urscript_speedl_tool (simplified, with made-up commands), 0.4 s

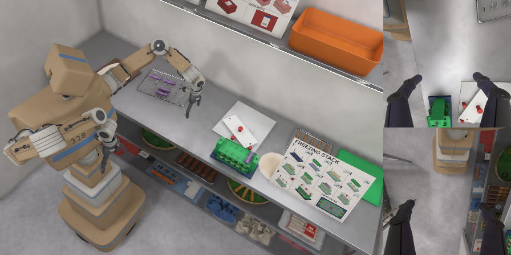R -259 1172 717, 0 100 0, 54 0 84, 126, tips 0 -74 146, 0 74 147. L 121 1237 1121, 0 100 0, 53 0 85, 104, tips 0 61 146, 0 -60 147. Base. Camera 1414, 7 78 62, 100 -9 0

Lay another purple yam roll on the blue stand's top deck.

right: speedl(in_tool([-0.001, 0.000, 0.000, 0.00, 0.00, 0.00]), a=5)
right: rq_move(0)
right: set_thumb([0.000, 0.000, 0.000])
right: set_index([0.000, 0.000, 0.000])
left: speedl(in_tool([0.105, 0.045, 0.009, 0.00, 0.01, -0.52]), a=5)
left: rq_move(44)
left: set_thumb([0.000, 0.000, 0.000])
left: set_index([0.000, 0.000, 0.000])
set_base([0.001, 0.000, 0.000])
